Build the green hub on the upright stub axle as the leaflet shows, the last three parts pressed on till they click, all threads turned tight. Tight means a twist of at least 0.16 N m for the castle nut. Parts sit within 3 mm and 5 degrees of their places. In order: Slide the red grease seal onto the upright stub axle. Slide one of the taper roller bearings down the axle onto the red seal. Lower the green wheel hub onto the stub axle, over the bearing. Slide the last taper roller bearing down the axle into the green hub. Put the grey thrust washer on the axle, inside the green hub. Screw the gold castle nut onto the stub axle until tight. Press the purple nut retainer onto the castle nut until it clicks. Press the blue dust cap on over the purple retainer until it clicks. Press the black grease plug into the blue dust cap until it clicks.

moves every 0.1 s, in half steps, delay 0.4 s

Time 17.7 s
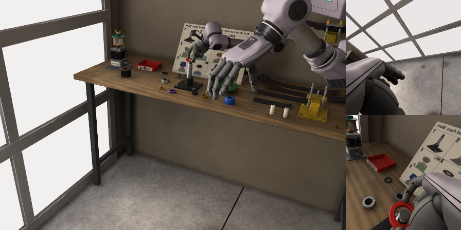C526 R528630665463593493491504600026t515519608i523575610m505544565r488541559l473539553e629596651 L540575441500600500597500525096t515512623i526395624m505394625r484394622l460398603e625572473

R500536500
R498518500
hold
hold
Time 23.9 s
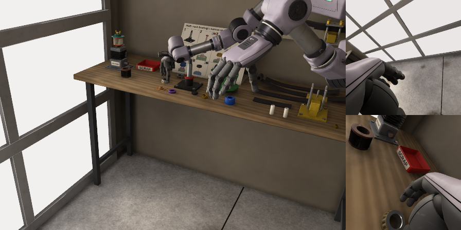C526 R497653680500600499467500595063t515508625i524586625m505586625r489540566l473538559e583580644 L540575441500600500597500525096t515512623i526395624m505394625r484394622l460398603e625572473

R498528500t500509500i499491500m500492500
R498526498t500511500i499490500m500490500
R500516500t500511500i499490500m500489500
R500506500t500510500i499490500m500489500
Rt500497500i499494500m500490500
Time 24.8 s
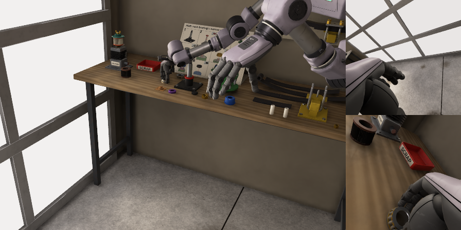C526 R496658680500600500467500595038t515518625i523571626m505571626r489540566l473538559e579578642 L540575441500600500597500525096t515512623i526395624m505394625r484394622l460398603e625572473

R500488500500498500500t504536488i498481495m500481494r500500497l500500498
R502472500500496500500t505535488m500481493r500500497l500500498
R510446497500494500500r500500497l500500498
R520424493500490500500
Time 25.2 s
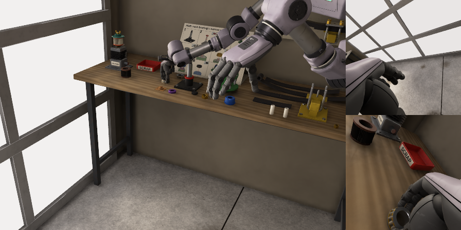C526 R497658680500600500467500595035t514522624i523571625m505572625r489540563l473538557e579578642 L540575441500600500597500525096t515512623i526395624m505394625r484394622l460398603e625572473

R535414484500488500500r500501497l500501498
R547416479500488498500
R550414476500488498500
R550416476500488500500r500501499l500501498
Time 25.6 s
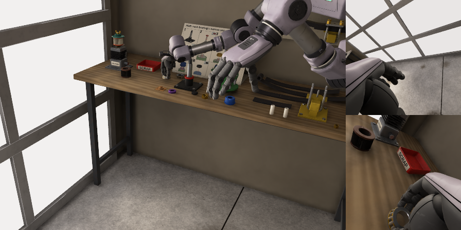C526 R499647679499600500463500593035t514521624i523570626m505572626r489540559l473538554e589584646 L540575441500600500597500525096t515512623i526395624m505394625r484394622l460398603e625572473

R552416476500486500500
R554422476500486498500
R562444472498488498500r500501499l500501499
R568466469498488498500
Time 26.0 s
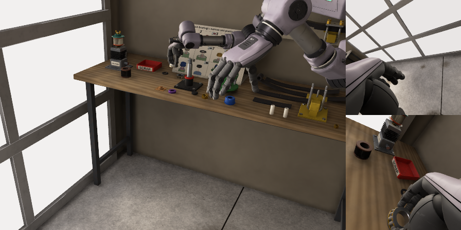C526 R509629674499600500455500589035t514521624i523570626m505571626r488541557l473539552e603590653 L540575441500600500597500525096t515512623i526395624m505394625r484394622l460398603e625572473

R556490474500490498500
R535502484
R515504491
hold
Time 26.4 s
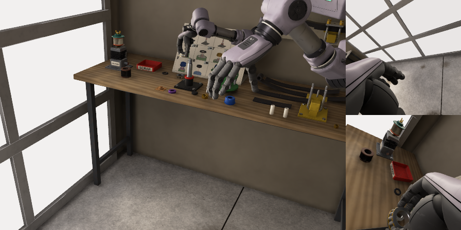C526 R523616667500600499446500584035t514521624i523570626m505571626r488542556l472540550e615592657 L540575441500600500597500525096t515512623i526395624m505394625r484394622l460398603e625572473

hold
hold
hold
R498508500
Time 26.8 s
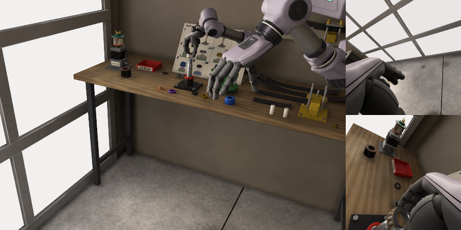C526 R528617665500600500444500583035t514521624i523570626m505571626r488543556l472540550e619593656 L540575441500600500597500525096t515512623i526395624m505394625r484394622l460398603e625572473

R498516498
R500528498
R500536500
R500544500
R500548500
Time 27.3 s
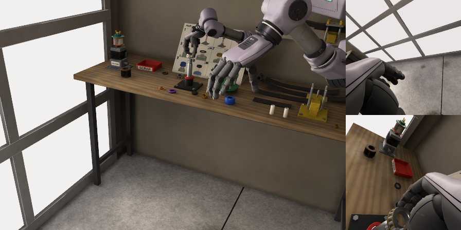C526 R527618665500600500444500583035t514521624i523570626m505571626r488543556l472540550e619593656 L540575441500600500597500525096t515512623i526395624m505394625r484394622l460398603e625572473

R500552500
R500554502t506536488
R500552500
R500550500
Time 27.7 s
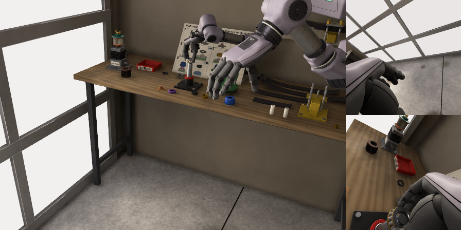C526 R527626665500600500445501583035t514521624i523570626m505571626r488543556l472540550e621594654 L540575441500600500597500525096t515512623i526395624m505394625r484394622l460398603e625572473

R500538500
R500526500
R500512500
hold
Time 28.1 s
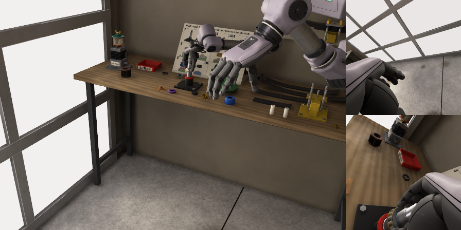C526 R527638665500600500444501583035t516521624i523570626m505571625r488543556l472540550e623595651 L540575441500600500597500525096t515512623i526395624m505394625r484394622l460398603e625572473

hold
Rt501519496i499491498m500491497
Rt500499500i500499500m500499500
Ri500501500m500501500
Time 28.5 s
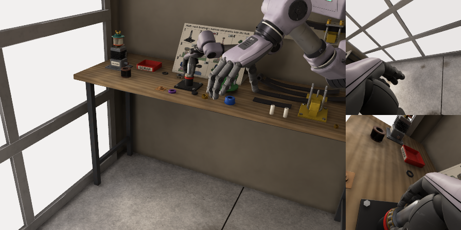C526 R528643665500600500444500583034t516521625i523570626m505571625r488543556l472540550e623595650 L540575441500600500597500525096t515512623i526395624m505394625r484394622l460398603e625572473

R500496500
R500482500500502500500t500501500i500501500m500501500
R500464500500506500500t500500499i500501500m500501500
R498434500500512500500t500496500i500505500m500505500r500500501l500500501
R500412500500516500500t499494500i501507500m500508500r500499505l500499504
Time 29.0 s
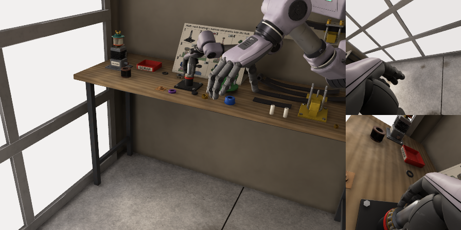C526 R527642665500600500444500583039t516518625i523572626m505572626r488543556l472540550e623595650 L540575441500600500597500525096t515512623i526395624m505394625r484394622l460398603e625572473

R504398500500520500500t499492500i501509500m500510500r500497506l500499505
R518408497500522500500t499491500i501510500m500510500r500498507l500499504
R549454491500524500500t500491500i501510500m500510500r500499505l500499504
R583510482500524498500t500492500i501509500m500509500l500499504
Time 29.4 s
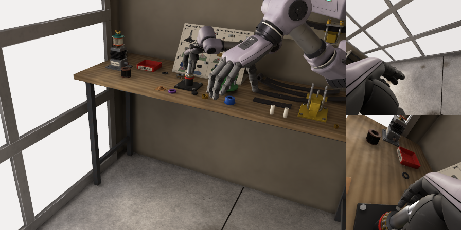C526 R528632665500600500450500587044t516517624i523575626m505576626r488542557l472540551e621595652 L540575441500600500597500525096t515512623i526395624m505394625r484394622l460398603e625572473

R599538479500522498500m500504500r500500502l500499503
R599544479500520498500
R599544481500520498500
R597542481500520500500
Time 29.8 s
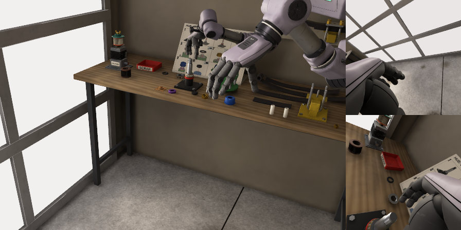C526 R535618663499600500465500594067t515506625i524588626m505589626r489540565l473538557e624596650 L540575441500600500597500525096t515512623i526395624m505394625r484394622l460398603e625572473

R593542481500520500500
R589540482500518498500
R565530485500514498500
R541518491500510500500
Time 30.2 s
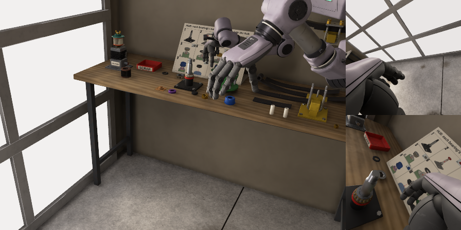C526 R556627659500600500480500598074t515503624i525591626m505591626r489540566l473538559e644597642 L540575441500600500597500525096t515512623i526395624m505394625r484394622l460398603e625572473

R520508497
hold
hold
hold
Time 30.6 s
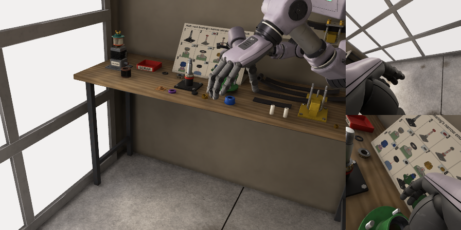C526 R573635655500600500492500600074t515503624i525591626m505591626r489540566l473538559e657595635 L540575441500600500597500525096t515512623i526395624m505394625r484394622l460398603e625572473

R502524500t500502500m500499500
R504544500t500505500i500497500m500495500
R504538500t500508500i499494500m500492500
R502522500t500510500i499491500m500490500
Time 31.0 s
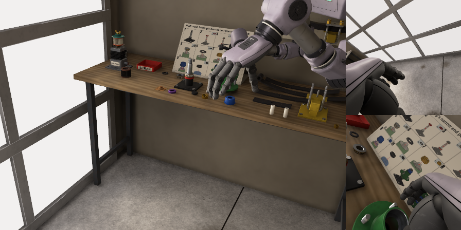C526 R575635655500600500493500600074t515503624i525591626m505591626r489540566l473538559e658595635 L540575441500600500597500525096t515512623i526395624m505394625r484394622l460398603e625572473

R500510500t500511500i499491500m500489500
Rt500511500i499491500m500489500
Rt500498500i499490500m500499500
Rt500499500i500499500m500498499
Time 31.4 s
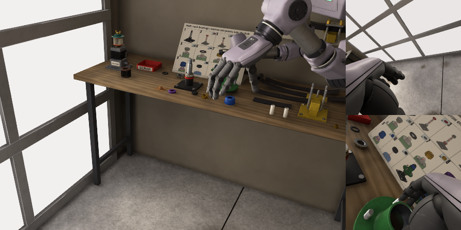C526 R575642655500600500493500600062t515509624i524587626m505585626r489540566l473538559e659594635 L540575441500600500597500525096t515512623i526395624m505394625r484394622l460398603e625572473

Rt501520497i499492498m500489496r500500499l500500499
Rt503541490i499483496m500480494r500500497l500500497
Rt505552480i498475493m500474490
Rt505551481m500474491r500500497l500500498
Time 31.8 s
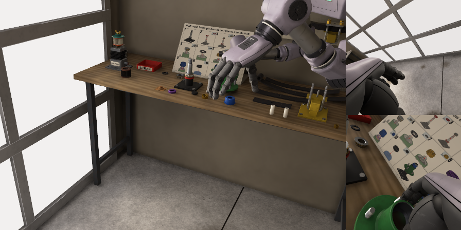C526 R575643655500600500493500600053t515510625i523578626m505580626r489540566l473538559e659594636 L540575441500600500597500525096t515512623i526395624m505394625r484394622l460398603e625572473

Rt505551480i498473493m500472490r500500497l500500498
R500496502r500500497l500500498
R500484502500494500500r500500497l500500498
R498466502500488500500
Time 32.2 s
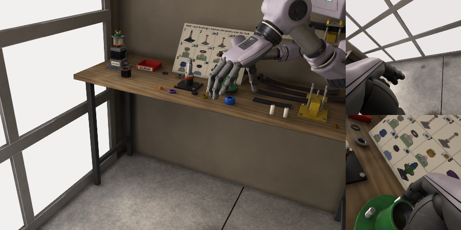C526 R575643655500600500493500600049t515514624i523578625m505578625r489540563l473538556e659594635 L540575441500600500597500525096t515512623i526395624m505394625r484394622l460398603e625572473

R488434503500480500500t506551479r500501497l500501498
R476408506502474502500
R459400511502468502500
R449388512500466500500m500471489r500501499l500501499
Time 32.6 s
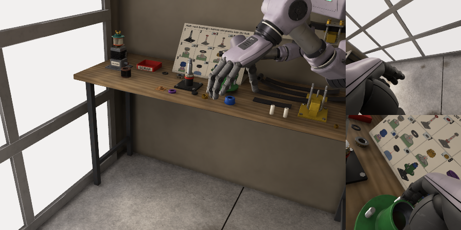C526 R576642655500600499490501600049t514514625i523578625m505579626r489540559l473538554e660594636 L540575441500600500597500525096t515512623i526395624m505394625r484394622l460398603e625572473

R439386514500464500500
R437400514500466500500
R437418514500466500500i498472492r500501499l500501499
R433430515500464502500
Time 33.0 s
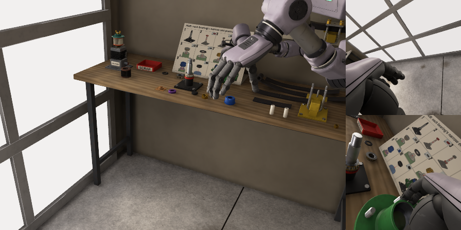C526 R570625656500600500470501595049t514514625i523578626m505579626r488541557l473539552e655595641 L540575440500600500597500525096t515512623i526395624m505394625r484394622l460398603e625572473

R417444518500464502500
R403456521500466500500
R397470521500466500500
R401482521500468502500
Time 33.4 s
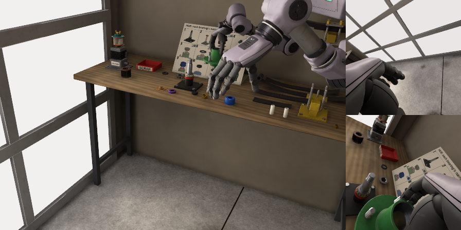C526 R557606659501600499446501584049t514514624i523578626m505579626r488542556l472540551e639594656 L540575440500600500597500525096t515512623i526395624m505394625r484394622l460398603e625572473

R427490515500476502500
R453490509500484502500
R476490506
hold
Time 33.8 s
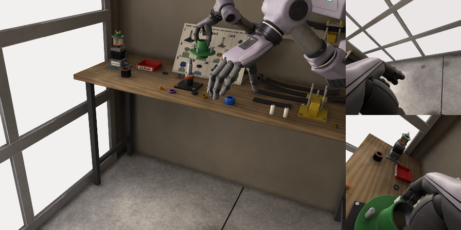C526 R537600663501600500426501567049t514514624i523578625m505579626r488543556l472540551e623587672 L540575441500600500597500525096t515512623i526395624m505394625r484394622l460398603e625572473

hold
hold
R496498498502502500500
R494508496504504498500
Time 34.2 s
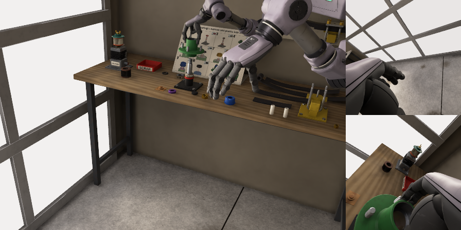C526 R528600665501600500419501559049t514514624i523578625m505579626r488543556l472540551e619585675 L540575441500600500597500525096t515512623i526395624m505394625r484394622l460398603e625572473

R496518496
R498522500
R500530504
R498536502
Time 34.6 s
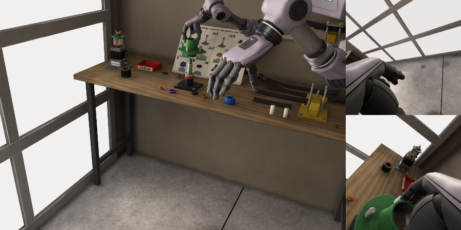C526 R528601665501600501420500560049t514514624i523578626m505579626r488543556l472540551e619587671 L540575441500600500597500525096t515512623i526395624m505394625r484394622l460398603e625572473

R498538500
R498538500
R498538500
R496538500
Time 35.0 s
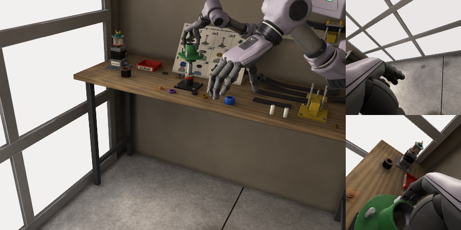C526 R528609665502600501421501561049t514514624i523578626m505579626r488543556l472540551e622589667 L540575441500600500597500525096t515512623i526395624m505394625r484394622l460398603e625572473

R496538500
R498536502
R498520502
R498508502
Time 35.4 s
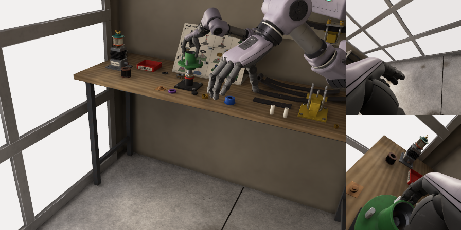C526 R528620664502600501421501561049t514514624i523578626m505579626r488543556l472540551e625591664 L540575441500600500597500525096t515512623i526395624m505394625r484394622l460398603e625572473

R496498502
R498498502
hold
R498492502
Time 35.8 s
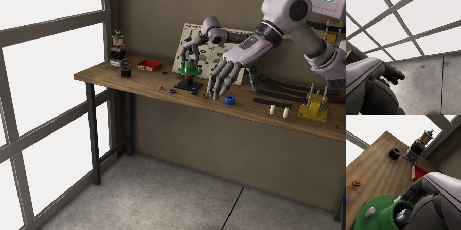C526 R528628664502600501421501561049t514514624i523578626m505579626r488543556l472540551e627593661 L540575441500600500597500525096t515512623i526395624m505394625r484394622l460398603e625572473

hold
hold
R498500500t504540488i498479495m500478493
R498498500t501514498i499493499m500492498
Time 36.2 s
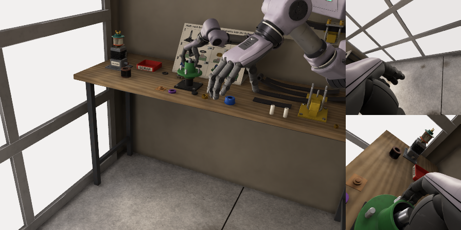C526 R528629664501600501421500561049t514514624i523578625m505579626r488543556l472540551e627593661 L540575441500600500597500525096t515512623i526395624m505394625r484394622l460398603e625572473

Rt501500500i500501500m500501500
R500494500t501500500
R500482500500496500500i500501500m500501500
R500466502500490500500t500501500i500501500
R492440507500482500500t500499500i500503500m500503500
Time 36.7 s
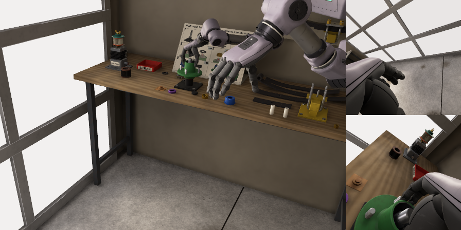C526 R528629665501600501421500561052t513512625i523578625m505580626r488543556l472540551e627593661 L540575441500600500597500525096t515512623i526395624m505394625r484394622l460398603e625572473

R477424514500476500500t500496499i501506500m500506500r500499503l500499502
R446446530498472498500t501494500i501509500m500508500r500498506l500499504
R421484544498472498500t501496500i501506500m500505500r500497507l500499504
R420514556498470500500t501500500i500502500m500501499r500499506l500499505
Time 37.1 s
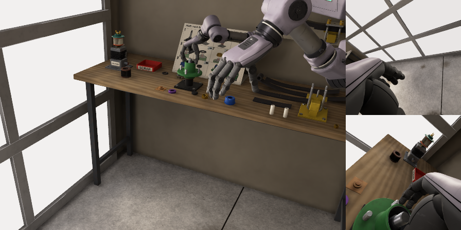C526 R527622665501600502416500555055t514511625i524580625m505581626r488543556l472540551e626590667 L540575441500600500597500525096t515512623i526395624m505394625r484394622l460398603e625572473

R440538562498470502500i500498500m500498499r500500504l500499504
R476564562500470502500t500502500l500499503
R504584560500470502500i500498500m500498500r500500502l500499502
R524596556498470500500r500500501
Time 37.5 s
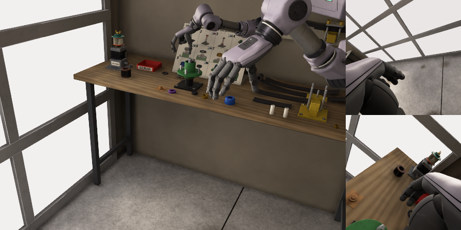C526 R513616674501600501406501535067t515506624i524588626m505588626r489540563l473539556e615582679 L540575441500600500597500525096t515512623i526395624m505394625r484394622l460398603e625572473

R530594554498474500500
R530594554500474502500
R527586548500476502500
R521566537500482500500
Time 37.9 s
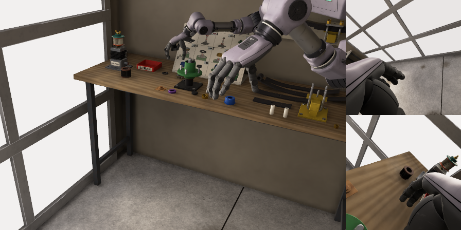C526 R511632686501600500401501513063t515508624i524586626m505586625r489540566l473538559e616577685 L540575441500600500597500525096t515512623i526395624m505394625r484394622l460398603e625572473

R514540523500488500500
R507520512
hold
R500500500500500500500
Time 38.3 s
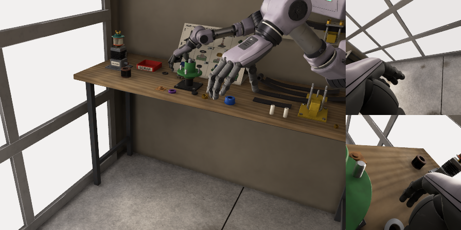C526 R517650697501600500400501496063t515508624i524586626m505585625r489540566l473537559e617577686 L540575441500600500597500525096t515512623i526395624m505394625r484394622l460398603e625572473

hold
hold
R500514500t500502500i500499500m500498500
R500526502t500506500i500495500m500495500
R498522500t500509500i499492500m500492500
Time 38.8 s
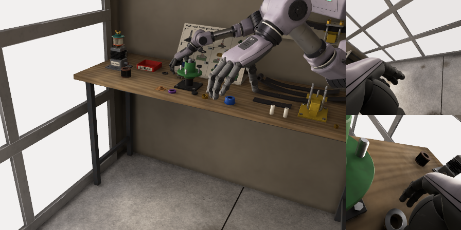C526 R518652698500600500400500493063t515508624i524586626m505585625r489540566l473537559e617577686 L540575441500600500597500525096t515512623i526395624m505394625r484394622l460398603e625572473

R498512500t500510500i499490500m500490500
Rt500511500i499490500m500489500
R500502500t500498500i499489500m500490500
Rt500501500i500500499m500500499
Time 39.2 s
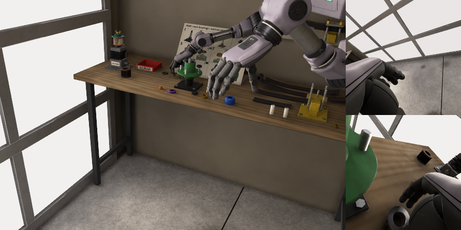C526 R517656698501600500400501493052t515513624i524581626m505580625r489540566l473537559e615578683 L540575441500600500597500525096t515512623i526395624m505394625r484394622l460398603e625572473

R500498500t501508499i500501499m500500499r500500498l500500498
R502486500500504500500t501515498i500500499m500500499r500500497
R498470498500510500500t501511498m500497499r500500497l500500497
R495448492500516500500t501511498i499493499m500492498r500500497
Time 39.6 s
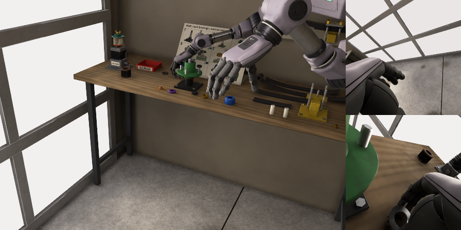C526 R517657698501600500400501493043t515514625i523572626m505572626r489540566l473537559e614578683 L540575441500600500597500525096t515512623i526395624m505394625r484394622l460398603e625572473

R489430481500522500500r500500497l500500498
R482422467500528500500r500500497l500500498
R475418452500530500500r500500497l500500498
R470418444500532500500
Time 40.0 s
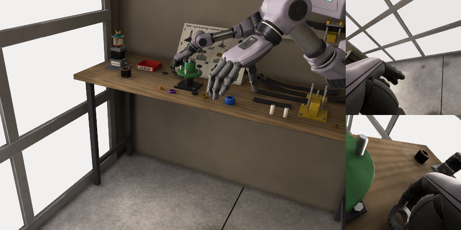C526 R517651697501600500400501500041t515519624i523575625m505575625r489540562l473537556e617577686 L540575441500600500597500525096t515512623i526395624m505394625r484394622l460398603e625572473

R472420444500532500500t500511498r500501497l500501498
R484430447498532500500
R498436446498534500500
R522448444500534500500m500494499r500502499l500501499
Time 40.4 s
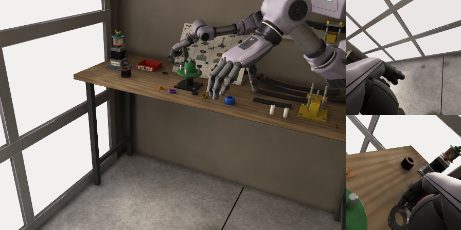C526 R512633688501600500402500522040t515519624i523574625m505574625r489540559l473537554e618578685 L540575441500600500597500525096t515512623i526395624m505394625r484394622l460398603e625572473

R542458441500534498500
R564476443500532498500
R573490451500528498500t501512498l500501499
R560498466500520498500
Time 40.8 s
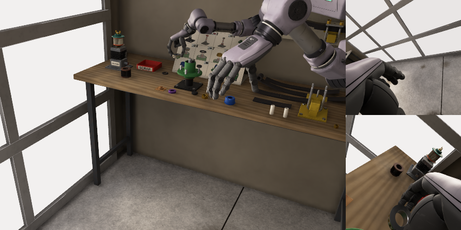C526 R512619676500600500411500546040t514519624i523574625m505574625r488542556l473539552e615583677 L540575441500600500597500525096t515512623i526395624m505394625r484394622l460398603e625572473

R541502479500514498500
R517502491
R506502498
hold
